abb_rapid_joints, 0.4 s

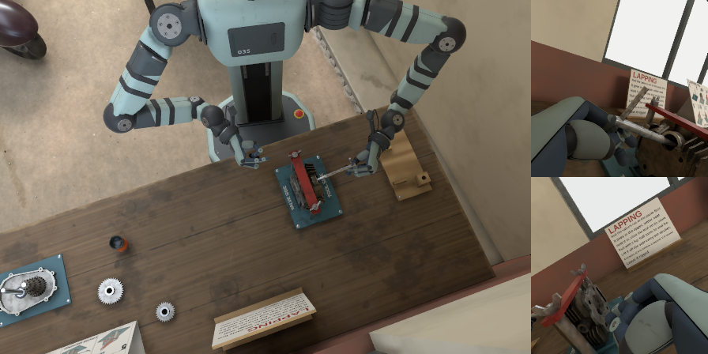R joints 49 45 58 131 -67 25 -70, 380 -14 100, 28 94 -17, 96 -29 -2, 0, tips 17 37 67, 15 40 104, 5 37 62, -8 34 55. L joints 95 68 21 111 -54 -9 -40, 450 207 106, 18 -94 -30, -97 -12 -23, 0, tips 12 -52 97, 18 -35 103, 4 -24 94, -9 -37 46. Torso joints 770. Base. Camera 834 -45 1335, -31 2 -95, 13 99 -2
T_ROB_R: MoveAbsJ [49.2,44.9,58.0,131.0,-66.7,25.1,-69.9], vmax, fine, tool0;
T_ROB_R: g_MoveTo 0.0;
T_ROB_R: Set_thumb [17.4,37.2,67.3];
T_ROB_R: Set_index [14.7,40.1,104.2];
T_ROB_R: Set_middle [5.1,36.8,62.1];
T_ROB_R: Set_ring [-8.1,34.1,55.3];
T_ROB_L: MoveAbsJ [94.6,67.8,21.3,110.7,-54.4,-9.5,-39.9], vmax, fine, tool0;
T_ROB_L: g_MoveTo 0.0;
T_ROB_L: Set_thumb [12.5,-52.1,97.0];
T_ROB_L: Set_index [18.3,-35.3,102.6];
T_ROB_L: Set_middle [3.5,-24.0,94.3];
T_ROB_L: Set_ring [-8.6,-36.8,46.4];
Set_torso [770.3];
Set_base [0.0,0.0,0.0];

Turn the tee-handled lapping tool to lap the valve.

T_ROB_R: MoveAbsJ [49.3,44.8,58.1,131.0,-66.6,25.2,-69.8], vmax, fine, tool0;
T_ROB_R: Set_thumb [17.8,37.0,67.5];
T_ROB_R: Set_index [14.9,39.5,104.0];
T_ROB_R: Set_middle [5.2,36.8,62.0];
T_ROB_R: Set_ring [-8.1,34.1,55.2];
T_ROB_L: MoveAbsJ [132.2,79.0,11.5,126.3,-2.2,4.3,2.3], vmax, fine, tool0;
T_ROB_L: Set_thumb [18.6,-71.1,81.7];
T_ROB_L: Set_index [14.1,-21.2,94.0];
T_ROB_L: Set_middle [3.3,-23.4,93.8];
T_ROB_L: Set_ring [-8.5,-36.3,46.7];
Set_base [0.0,-0.1,0.0];
